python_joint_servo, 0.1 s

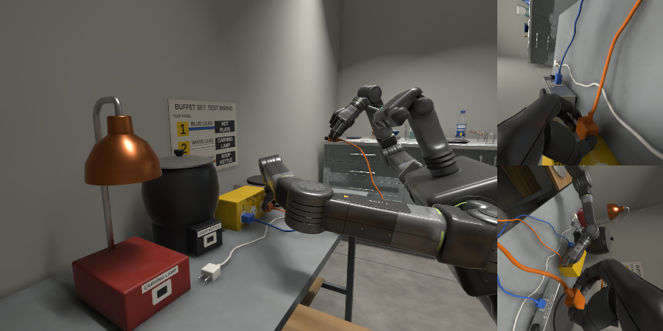R joints 151 78 -63 104 117 -99 -39, 424 -369 295, 52 -19 -83, 34 94 0, 24, tips 15 26 124, 23 64 125, 7 65 125, -10 43 56, -22 41 51. L joints 121 6 -87 69 106 -50 -69, 657 -152 51, 56 -20 -80, 42 91 6, 25, tips 27 -30 122, 19 -73 126, -1 -68 124, -10 -43 56, -22 -42 51. Torso joints 50. Base. Camera 376 805 379, 34 -93 -17, -94 -34 -2
right.servo_j([2.642, 1.369, -1.098, 1.822, 2.035, -1.732, -0.689])
right.gripper.move(0.024)
right.move_thumb(0.015, 0.026, 0.124)
right.move_index(0.023, 0.064, 0.125)
right.move_middle(0.007, 0.065, 0.125)
right.move_ring(-0.010, 0.043, 0.056)
right.move_little(-0.022, 0.041, 0.051)
left.servo_j([2.108, 0.102, -1.514, 1.197, 1.849, -0.874, -1.199])
left.gripper.move(0.025)
left.move_thumb(0.027, -0.030, 0.122)
left.move_index(0.019, -0.073, 0.126)
left.move_middle(-0.001, -0.068, 0.124)
left.move_ring(-0.010, -0.043, 0.056)
left.move_little(-0.022, -0.042, 0.051)
torso.move(0.050)
base.move(0.000, 0.000, 0.000)

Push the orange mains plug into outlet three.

right.servo_j([2.640, 1.367, -1.099, 1.817, 2.033, -1.731, -0.692])
right.gripper.move(0.009)
right.move_thumb(0.020, 0.062, 0.109)
right.move_index(0.021, 0.043, 0.117)
right.move_middle(0.006, 0.048, 0.118)
right.move_ring(-0.011, 0.042, 0.056)
right.move_little(-0.021, 0.041, 0.051)
left.servo_j([2.072, 0.073, -1.460, 1.072, 1.896, -0.932, -1.381])
left.gripper.move(0.009)
left.move_thumb(0.023, -0.077, 0.094)
left.move_index(0.020, -0.041, 0.114)
left.move_middle(0.005, -0.043, 0.112)
left.move_ring(-0.011, -0.043, 0.056)
left.move_little(-0.021, -0.041, 0.052)
